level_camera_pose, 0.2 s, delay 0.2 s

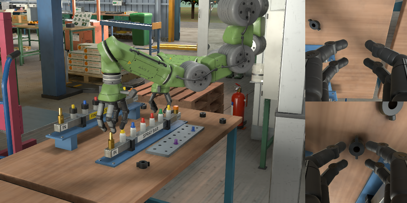R 41 585 2058, 0 100 1, 98 0 -19, 32, tips 18 -24 147, 18 24 147, -18 24 147, -18 -24 147. L -129 429 1301, 0 100 0, -50 0 -87, 28, tips 18 22 147, 18 -22 146, -18 -22 147, -18 22 147. Base. Camera 633, 0 26 97, 100 0 0
R510646764500600501598500481032t500500500i500500500m500500500r500500500 L468607575500600500450500413028t500500500i500500500m500500500r500500500 B500500500

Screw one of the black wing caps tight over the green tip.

R510651764499600500598501480022t500505500i500495500m500495500r500505500 Lt500501500i500501500m500500499r500500499
